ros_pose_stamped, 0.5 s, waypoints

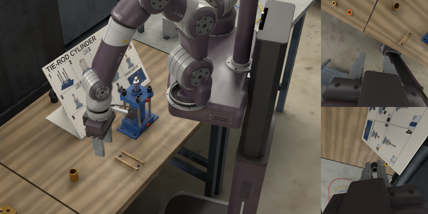R 405 -290 272, 0 0 -100, 98 18 0, 16. L 255 385 303, 0 0 -100, 0 -100 0, 46. Base. Camera -177 1251 1321, 21 -71 -67, -96 -29 0
right_pose: {position: {x: 0.4047, y: -0.2897, z: 0.2725}, orientation: {x: 0.641, y: 0.767, z: -0.002, w: 0.001}}
right_gripper: {position: 0.0161}
left_pose: {position: {x: 0.2553, y: 0.3853, z: 0.3027}, orientation: {x: -1.000, y: 0.001, z: -0.002, w: 0.000}}
left_gripper: {position: 0.0460}
base: {forward: 0.0000, left: 0.0000, turn_left: 0.000}

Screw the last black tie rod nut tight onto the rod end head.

right_pose: {position: {x: 0.3542, y: -0.1587, z: 0.2625}, orientation: {x: 0.319, y: 0.948, z: 0.001, w: -0.003}}
right_gripper: {position: 0.0000}
left_pose: {position: {x: 0.2553, y: 0.3854, z: 0.3026}, orientation: {x: -1.000, y: 0.001, z: -0.002, w: 0.002}}
base: {forward: 0.0003, left: -0.0004, turn_left: 0.001}
